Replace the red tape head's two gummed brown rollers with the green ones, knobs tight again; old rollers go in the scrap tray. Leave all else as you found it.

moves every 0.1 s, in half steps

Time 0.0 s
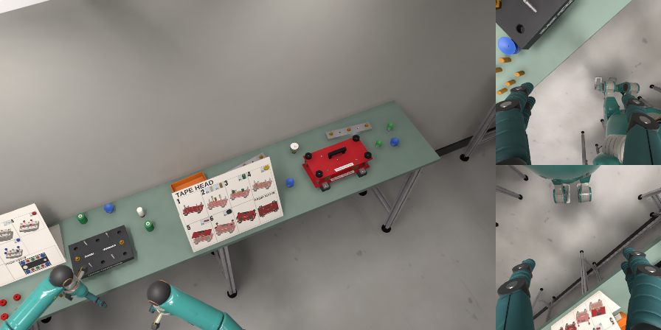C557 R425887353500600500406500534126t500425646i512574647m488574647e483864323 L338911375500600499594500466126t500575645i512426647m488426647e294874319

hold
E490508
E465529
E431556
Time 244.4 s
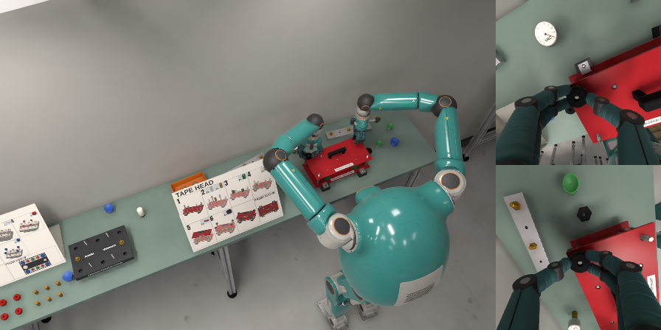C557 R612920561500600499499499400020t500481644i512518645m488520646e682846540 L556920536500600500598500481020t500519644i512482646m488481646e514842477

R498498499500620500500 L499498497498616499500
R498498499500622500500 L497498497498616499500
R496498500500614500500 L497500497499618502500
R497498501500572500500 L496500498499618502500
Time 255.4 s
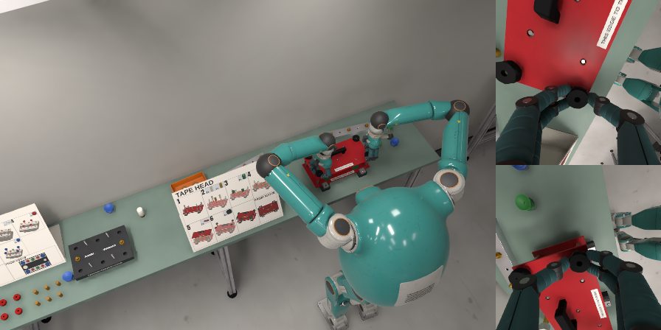C557 R622919536500600500513500401022t500480645i512519646m488519646e696851538 L566920511500600500565500424021t500520645i512481647m488481647e508838469

R502504501500620500500 L498502499499616502500
R502504501500620500500 L498504499497618501500e496512500
R502504501500620500500 L499504502497618501500
R502504501500612500500 L499502502497608501500
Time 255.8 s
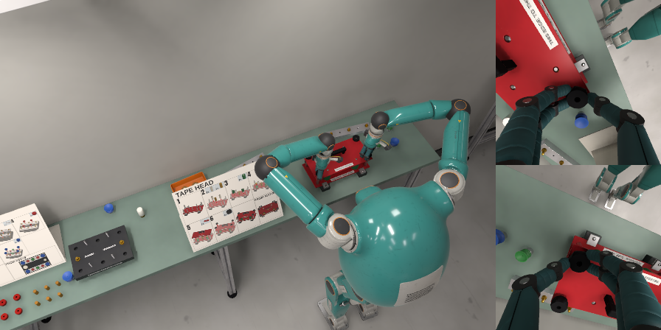C557 R622919536500600500432500427022t500480645i512519646m488519646e696850538 L565920511500600500483500401021t500520645i512481647m488481647e507841469

R500504500497572501500 L500502500497568501500
R500504500498528499500
R500504500500506500500 L500504500500504500500
hold
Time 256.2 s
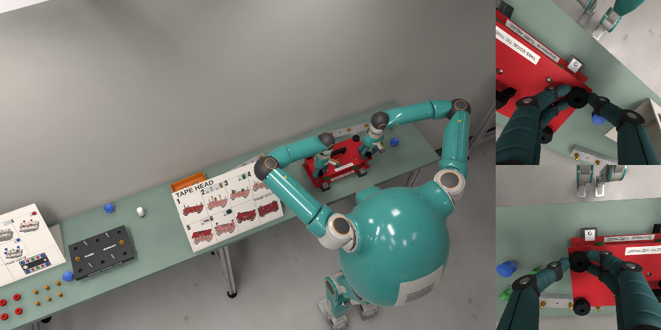C557 R622919536500600500408500462022t500480645i512519646m488519646e696850538 L565920511500600500445500416021t500520645i512481647m488481647e506843469

hold
Rt500513495i500490497m500488496 Lt500486495i500513495m500512496
R500504500500498500500t500504499i500496499m500496499 L500502500500496500500t500495499i500505499m500504499
R500504500500492500500t500499500i500501500m500501500e498494499 L500502500500490500500t500501500i500499500m500499500
R500504500500480500500t500498500i500502500m500502500 L500504500500478500500t500502500i500498500m500498500
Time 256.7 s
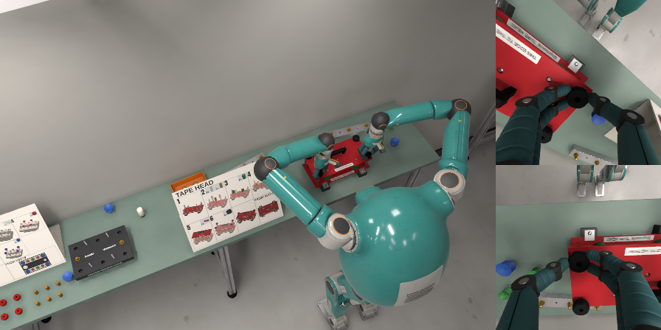C557 R622919536499600500408499460023t500479645i512519646m488519646e696849538 L565920511501600500446501416023t500521645i512481647m488481647e506843469

R499504502501442498500t500497500i500503500m500504500 L500504500500440500500t500503500i500497500m500497500e506492502
R499502502501404498500t500496500i500504500m500504500 L500500500500404500500t500504500i500496500m500496500
R499498502500386500500t500494500i500506500m500507500 L500498500503386499500t500507500i500492500m500492500e507482499
R500500500500382500500 L503500499503382499500t500505500i500494500m500494500
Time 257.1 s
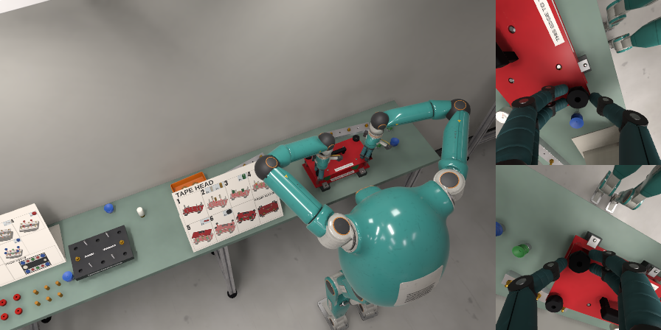C557 R622919536500600500448500414033t500474645i512524646m488524647e696850538 L565920511500600500505500400033t500526645i512476647m488476647e507841469

R500500500500382500500 L502500501501382498500e508484501
R497500501503382499500i500502500 L502500501501382498500
R497500501503384499500 L501500503503382499500
R498500499500382500500e497502501 L502500501503382499500e509482499
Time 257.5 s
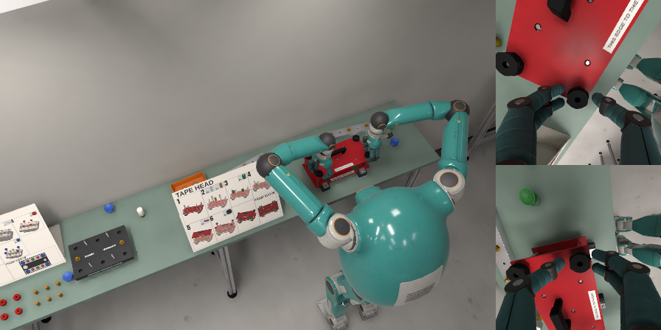C557 R622919536500600500532501405040t500471645i512528646m488528647e696852538 L566920511500600500580500440040t500529645i512472647m488472647e509838469

R499500497500382500500 L500500500501382498500
R499500497502382501500 L499498502501382498500
R499502497501382498500 L499500502503384499500e509482499
R498500499501382498500 L499500502503384499500
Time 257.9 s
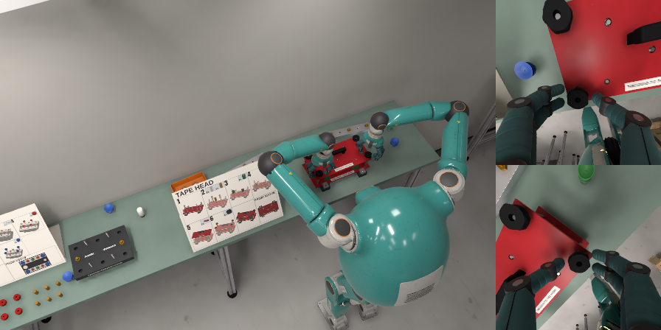C557 R621919536500600500593500464040t500471645i512528646m488528647e696853539 L566920512500600500597500523040t500529645i512472647m488472647e511834469

R501500498500384500500 L499500502501382498500
R501502498500384500500e503502499 L499500502501382498500e513480501
R500500500502382501500 L499500502503382499500
R500498500502382501500 L500500500503382499500
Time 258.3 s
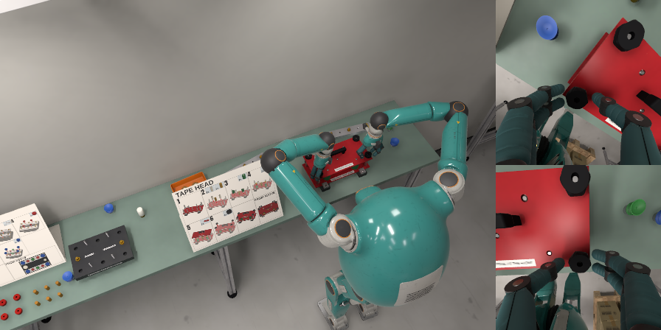C557 R621919536500600500587500548040t500471645i512528646m488528647e696854539 L566920512500600501544499590040t500529645i512472647m488472647e513830469

R503500499500382500500 L498502499501384498500e513480499
R503500499500382500500 L498500499501384498500
R503500499502382501500 L498498499501382498500
R503502499502382501500e501502503 L498500499501382498500e518480499
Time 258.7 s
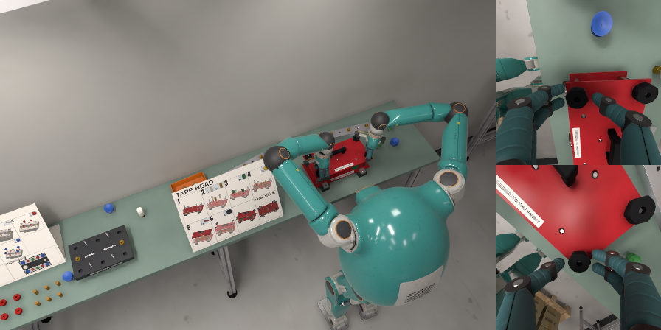C557 R622919536500600500530500596040t500471645i512528646m488528647e696856539 L565920512500600500471500596040t500529645i512472647m488472647e516826468

R502500501501384498500 L498500499503382499500
R502500501501384498500 L499500497500382500500
R499498502502382501500 L501498498501382498500e525470497
R502500501502382501500 L501500498503384499500
